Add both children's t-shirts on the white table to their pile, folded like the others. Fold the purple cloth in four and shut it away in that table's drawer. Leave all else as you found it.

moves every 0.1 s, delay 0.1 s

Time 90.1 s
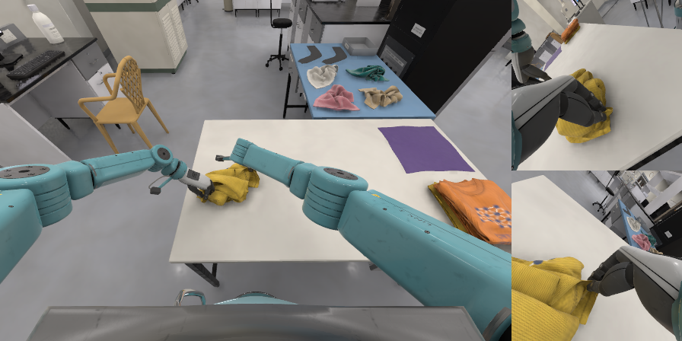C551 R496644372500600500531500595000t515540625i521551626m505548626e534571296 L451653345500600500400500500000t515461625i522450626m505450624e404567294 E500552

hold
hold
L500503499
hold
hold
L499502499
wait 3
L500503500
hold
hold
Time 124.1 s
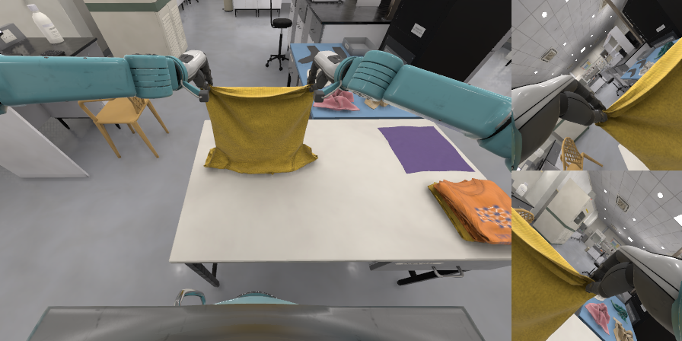C551 R540564387490584553484446583000t516537625i521551626m509551626e605543294 L464564387510584553483554418000t515462626i522448626m502451625e398523297 E500552

R500470526508501502500 L500470526508498498500
R500471526508502502500e487489510 L500471526508498498500
R499472527508502501500e484489511 L500471527508498499500
R499472528508502501500 L500472528508498499500
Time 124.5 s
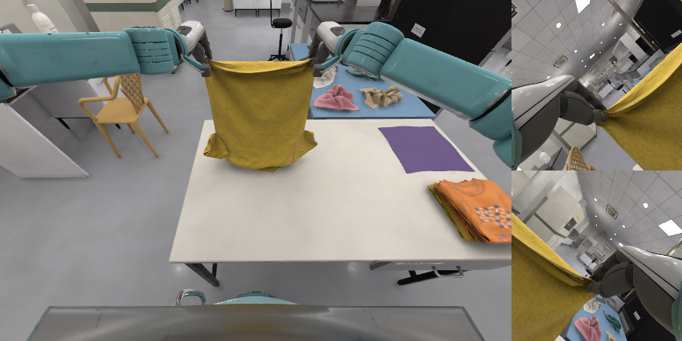C551 R540552398489578562487437577000t516537625i521551626m509551626e600539298 L465551398510577562487563424000t516461626i522448626m502452624e403521300 E500552

R500473529509502501500 L500473529509498499500
R501474529509503501500 L501475529509498499500
R500476530509503501500 L501476530509497499500
R500476531509502501500 L500476531509497498500
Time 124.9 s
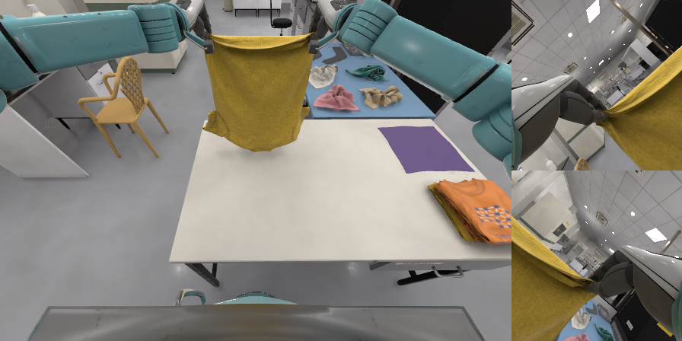C551 R540540411490570571490428569000t516537625i521551626m509551626e592537303 L465540410509569571489572431000t516461626i522448626m502452624e410521303 E500552

R499477532509502501500 L500477532508498498500e531502509
R500478531508503501500 L500479531508498499500t504461480e536503510
R500483526507502501500 L500481525507498500500e534504508
R500488519505501501500 L500488519505498500500e531506506
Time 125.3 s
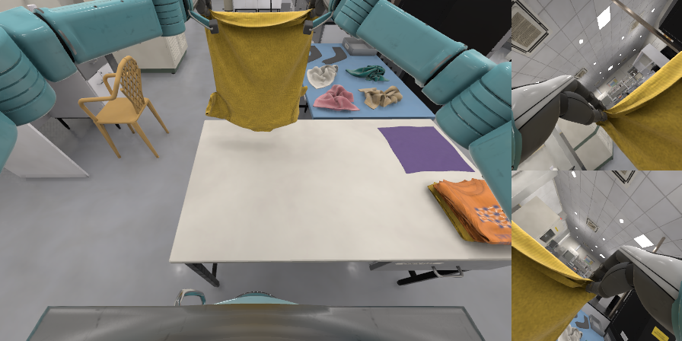C551 R540529426492560580494420559000t516537625i521551626m509551626e575533309 L465529425508560580493580441000t516461625i522448626m502452624e427523309 E500552

R500493510503501500500 L500493510e518503503
L500498503502499500500e506501500
hold
hold
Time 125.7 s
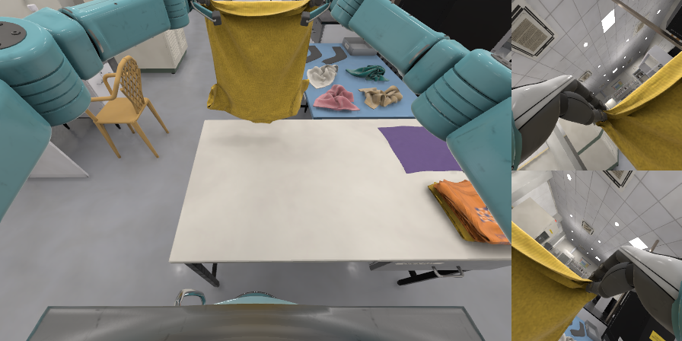C551 R540527429493557582494418557000t516537625i521551626m509551626e570532310 L465526429507557582494582443000t516461625i522448626m502452624e432524309 E500552

hold
hold
hold
hold
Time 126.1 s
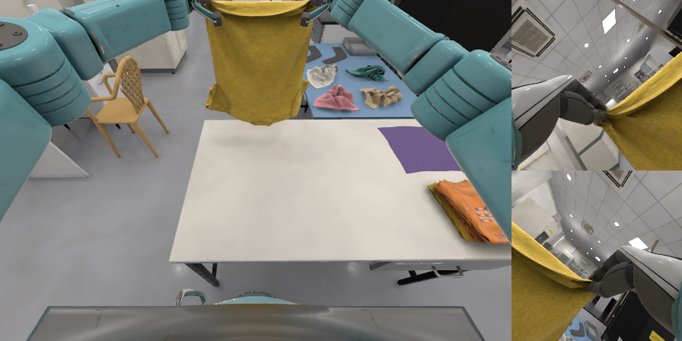C551 R540527429493557582494418556000t516537625i521551626m509551626e570532310 L465526429507556582494583444000t516461625i522448626m502452624e432524309 E500552

hold
hold
hold
hold
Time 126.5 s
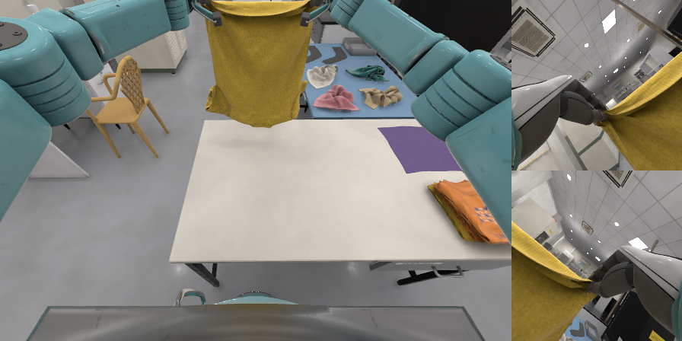C551 R540527429493557582494418557000t516537625i521551626m509551626e570532310 L465526429507556582494583444000t516461625i522448626m502452624e432524309 E500552

hold
hold
hold
hold
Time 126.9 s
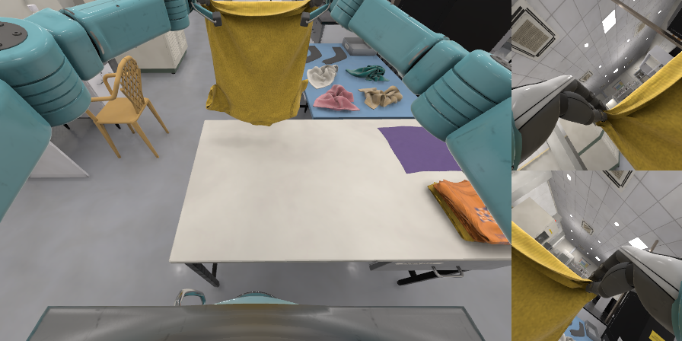C551 R540527429493557582494418557000t516537625i521551626m509551626e570532310 L465526429507556582494583444000t516461625i522448626m502452624e432524309 E500552

hold
hold
hold
hold
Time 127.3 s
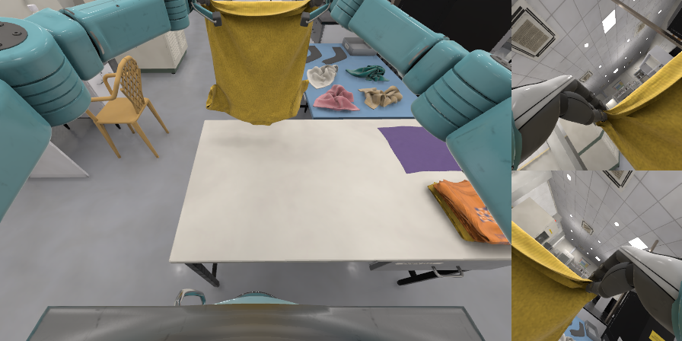C551 R540527429493557582494418557000t516537625i521551626m509551626e570532310 L465526429507556582494583444000t516461625i522448626m502452624e432524309 E500552

hold
hold
hold
hold
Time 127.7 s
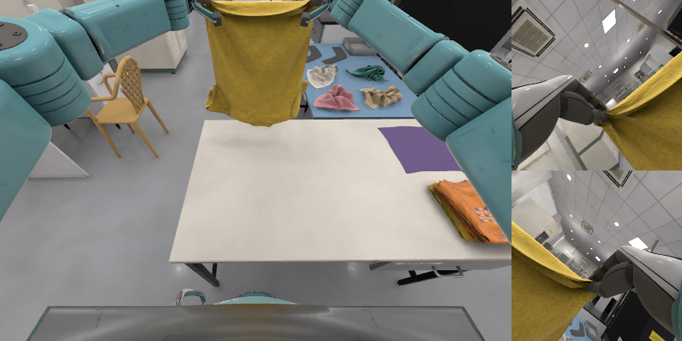C551 R540527429493557582494418557000t516537625i521551626m509551626e570532310 L465526429507556582494583444000t516461625i522448626m502452624e432524309 E500552

hold
hold
hold
hold
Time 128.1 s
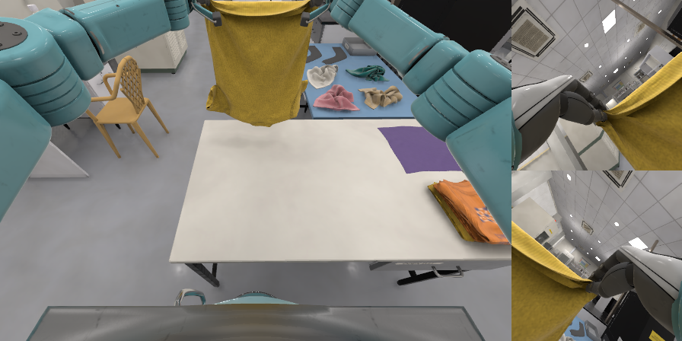C551 R540527429493557582494418557000t516537625i521551626m509551626e570532310 L465526429507556582494583444000t516461625i522448626m502452624e432524309 E500552

hold
hold
hold
hold
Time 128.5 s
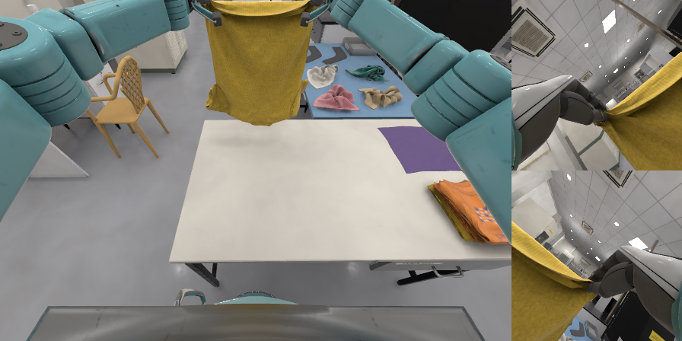C551 R540527429493557582494418557000t516537625i521551626m509551626e570532310 L465526429507556582494583444000t516461625i522448626m502452624e432524309 E500552

hold
hold
hold
hold
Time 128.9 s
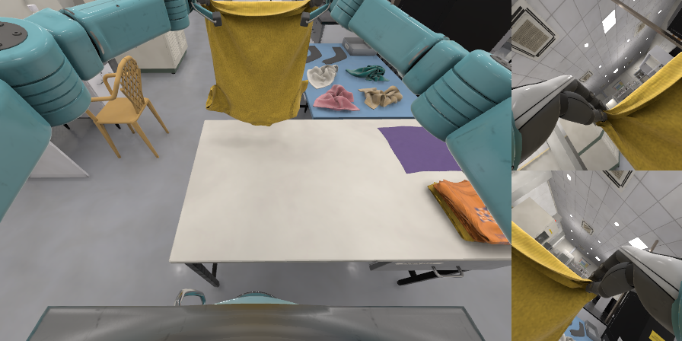C551 R540527429493557582494418557000t516537625i521551626m509551626e570532310 L465526429507556582494583444000t516461625i522448626m502452624e432524309 E500552

hold
hold
R502507499 L499507500
R505516499 L498516499499500499500
R508526497 L496527497
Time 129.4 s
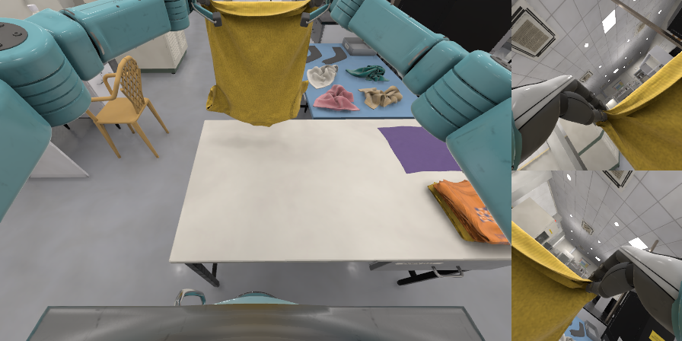C551 R540529429493557582494418557000t516537625i521551626m509551626e571534310 L465528429507556582495583444000t516461625i522448626m502452624e431526310 E500552

R507532494499500501500 L495534495499500500500
R505534488 L497536489498501500500
R502532482498500500500e525523491 L499533483498501500500
R501529476498499500500 L499528477498501500500
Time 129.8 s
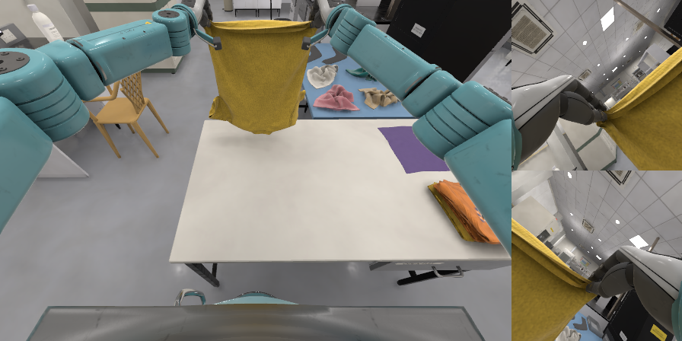C551 R542540426492558581495418557000t516537625i521551626m509551626e577543308 L464540426508558581495581442000t516461625i522448626m502452624e425532309 E500552

R501526472497499500500 L499525472497501500500
R501524471497499500500 L499523470497501500500e471504490
R500523471497499499500 L499524470497500500500
R500525471497499499500 L500525471497501500500
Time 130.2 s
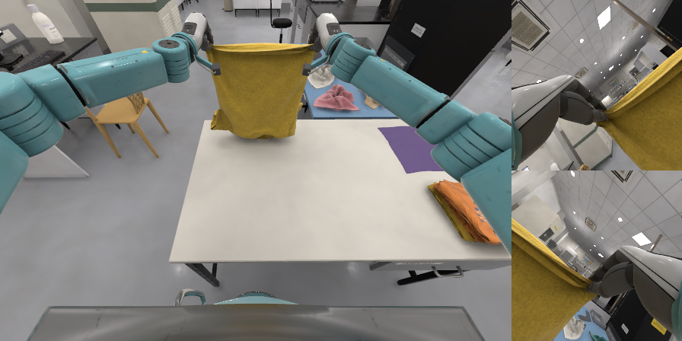C551 R543551416492560579494420560000t516537625i521551626m509551626e589551303 L464551415509561579494580440000t516461625i522448626m502452624e413536306 E500552

R500526472497499500500 L500526472497501501500
R500526473497499500500 L500526473497501501500
R500526473497499499500e517511486 L500526472497501501500e485507491
R500526472497499499500e516510486 L500526472497501500500
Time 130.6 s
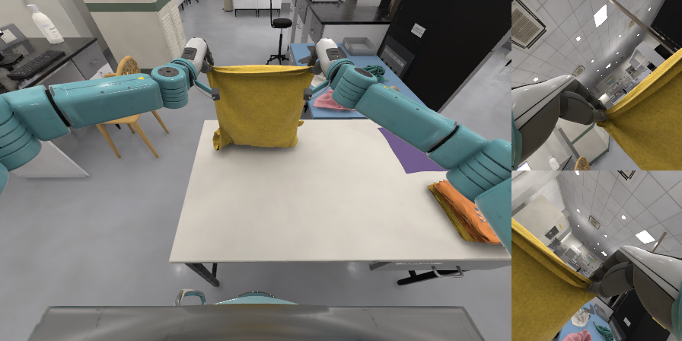C551 R542562404491564577493423563000t516537625i521551626m509551626e597558296 L464562403509564577493577437000t516461625i522448626m502452624e404540302 E500552

R500526472497499500500e515511485 L499526472497501500500
R500526472497499500500 L499527473496501501500
R501526472497499499500 L500525473
R501526472497499499500 L500526472497500500500
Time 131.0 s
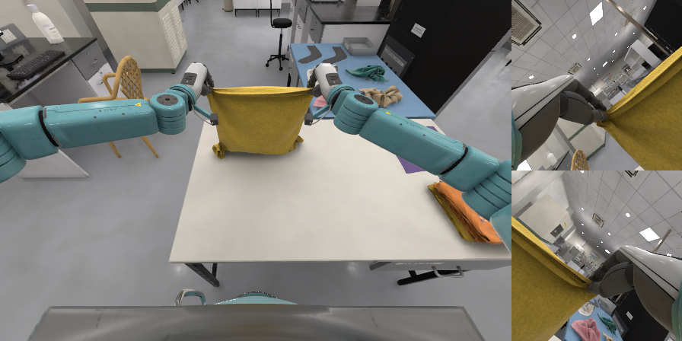C551 R542573392490567574492425566000t516537625i521551626m509551626e603563290 L463573391510567574491574434000t516461625i522448626m502452624e398544298 E500552

R500526473497500500500 L500526472497501500500
R500526473497500500500 L500525472497501500500e492508492
R500525472497499500500 L499526472497501501500
R500526472e510507484 L500526472497501501500
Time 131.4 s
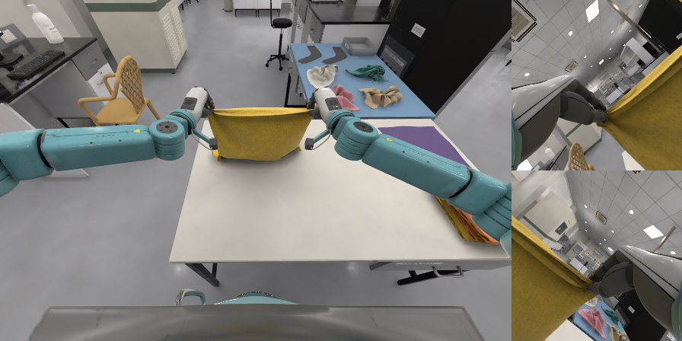C551 R542585378490570571491429569000t516537625i521551626m509551626e608569281 L464585378510570571490571431000t516461625i522448626m502452624e393550293 E500552

R500526472498499500500e509508484 L500526472
R500526472498499499500e508509484 L500526472498500500500
R500526472498499499500e507509484 L500526472498500500500
R500526472498499500500 L500526472498501500500
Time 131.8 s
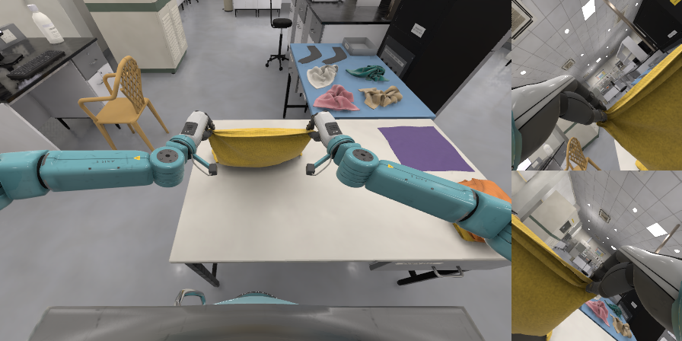C551 R542595368489572569490430571000t516537625i521551626m509551626e611572276 L464595367511572569490569429000t516461625i522448626m502452624e392554290 E500552

R500526472498499500500 L500526472498501501500
R500526472498500499500 L500526472498501501500e497512492
R500526472498500499500 L499525472498501500500e498511492
R500526472498499500500 L499525472498501500500e498512491
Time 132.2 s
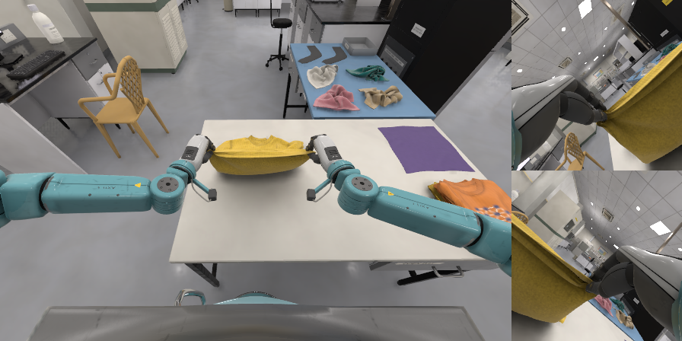C551 R542606356489574567489432573000t516537625i521551626m509551626e613575269 L464606355511574566488567427000t516461625i522448626m502452624e390559286 E500552

R500525472498499500500 L500526472e499514491
R500526472498499500500 L500526472498500500500e500514491
R500526472498499499500 L500525471498501500500e500514491
R501525471498500499500 L500525471498501501500
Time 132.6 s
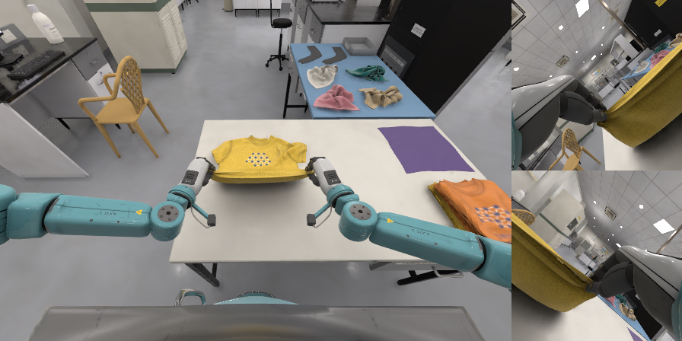C551 R542617344488575565488434574000t516537625i521551626m509551626e614579262 L463617344512576565488566426000t516461625i522448626m502452624e389565283 E500552

R500525471498500500500 L500525471498500501500
R500525471 L500525471
R500525471499500500500 L500525471499500500500
R500525471498500499500e499506488 L500525471498500500500e504514492
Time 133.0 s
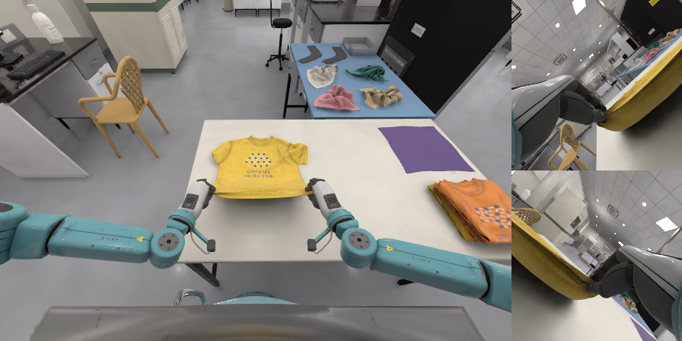C551 R542627332488577563487436576000t516537625i521551626m509551626e615582255 L463627331511577563487564424000t516461625i522448626m502452624e390572278 E500552

R500525471e498505489 L500525471e505513492
R500525471 L500525471498500501500e506515491
R500524470499500500500 L500524470e505515489
R500523469 L500523469e506516488
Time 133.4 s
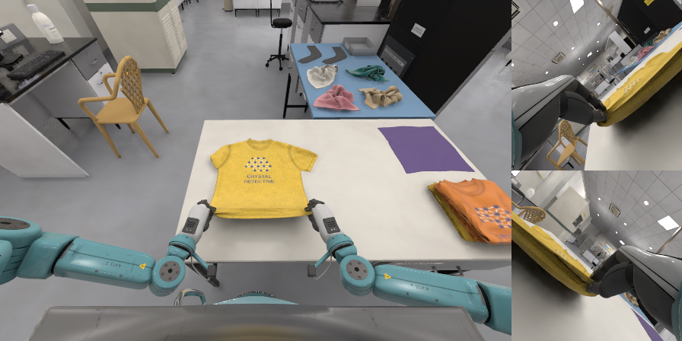C551 R542638319489578562487437577000t516537625i521551626m509551626e614585249 L463637319511578561486562423000t516461625i522448626m502452624e392578274 E500552

R500521470499500500500 L500521470e506515488
R500517474 L499517475
R500512481 L500512481
R500507490 L500506490
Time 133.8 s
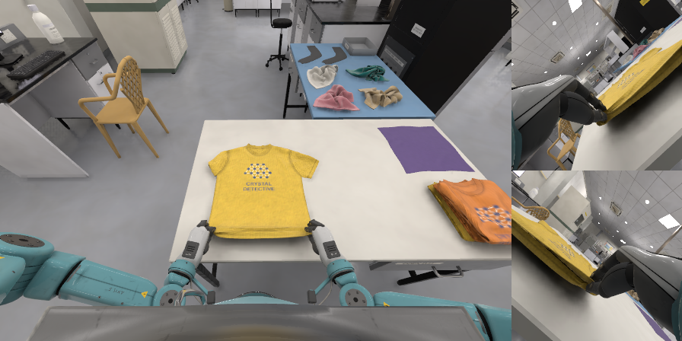C551 R542646307489579561487438577000t516537625i521551626m509551626e613587244 L463646307511579561486562422000t516461625i522448626m502452624e394584270 E500552

hold
hold
hold
hold
